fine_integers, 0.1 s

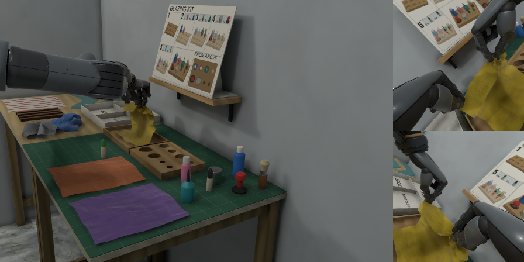R 672 158 170, 31 18 -93, 80 47 36, 0, tips 15 38 123, 24 52 125, 6 50 124, -14 43 57. L 678 305 150, 28 -9 -96, -91 30 -30, 0, tips 16 -45 123, 24 -51 125, 6 -46 123, -14 -43 56. Base. Camera 49 -1109 531, 55 77 -32, 82 -57 5
67165,15790,16957,14498,25331,4755,0,1548,3825,12271,2388,5181,12509,560,4960,12432,-1356,4286,5658,67820,30450,14978,-17237,23843,-3571,0,1594,-4490,12328,2378,-5063,12500,560,-4583,12350,-1354,-4259,5621,0,0,0

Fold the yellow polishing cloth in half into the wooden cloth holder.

67263,15711,16797,14602,25260,4734,0,2242,7464,10343,2188,2978,11407,560,3057,11209,-1345,4290,5650,67970,30491,14901,-17221,23824,-3533,0,2342,-8236,10124,2181,-2791,11387,560,-2919,11200,-1333,-4190,5669,-4,0,0
